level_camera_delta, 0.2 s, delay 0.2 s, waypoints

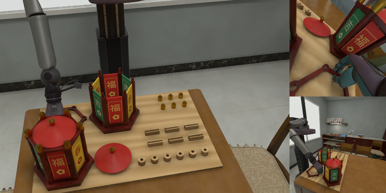R -335 941 861, 0 100 0, 19 0 -98, 10, tips 15 32 124, 24 57 126, 6 57 125, -10 40 65, -21 39 59. Base. Camera 1756, 0 65 76, 100 0 0

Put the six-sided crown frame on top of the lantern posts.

R500467502500499500490t503530488i497487495m499487494r500500493l501501495 B500501500
